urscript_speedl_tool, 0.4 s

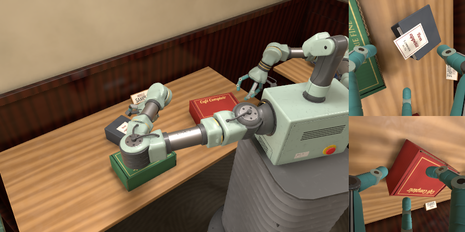R 363 881 1145, -40 91 -13, -86 -42 -28, 74, tips 0 -45 147, 39 22 146, -39 22 146. L -153 869 920, -41 87 28, -73 -50 47, 112, tips 0 64 146, 55 -32 147, -56 -32 146. Base. Camera 1796, 0 67 74, 100 0 0

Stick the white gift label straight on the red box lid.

speedl(in_tool([0.000, 0.000, 0.000, 0.00, 0.00, 0.00]), a=5) # right
rq_move(123) # right
set_thumb([0.000, 0.000, 0.000]) # right
set_index([0.000, 0.000, 0.000]) # right
set_middle([0.000, 0.000, 0.000]) # right
speedl(in_tool([0.003, -0.002, 0.014, 0.00, -0.01, 0.02]), a=5) # left
rq_move(108) # left
set_thumb([0.000, -0.034, 0.000]) # left
set_index([-0.036, 0.022, 0.000]) # left
set_middle([0.040, 0.022, 0.000]) # left
set_base([0.000, 0.000, 0.000])
